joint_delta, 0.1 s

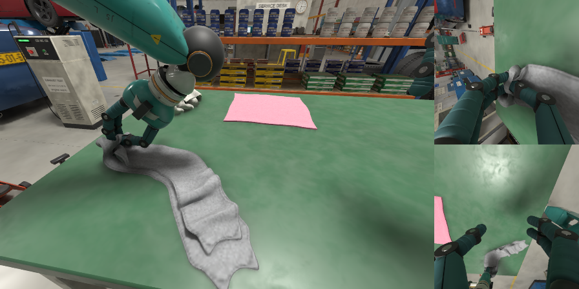R joints 84 76 -65 117 102 -83 -131, 401 -215 993, -2 14 -99, -98 -18 0, 69, tips 0 -44 145, 12 43 147, -12 43 147. L joints 94 36 -104 88 -103 106 -18, 457 258 866, -3 77 -64, -1 -64 -77, 0, tips 0 10 144, 12 -3 147, -12 -4 146. Torso joints 477. Base. Head 9 34. Camera 196 13 1048, 82 12 -57, 15 -99 0

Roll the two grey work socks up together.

R489529506499513510493501t500500500i500500500m500500500 L524450442463529507509500t500479488i500518490m500517491 B500500500 E499501
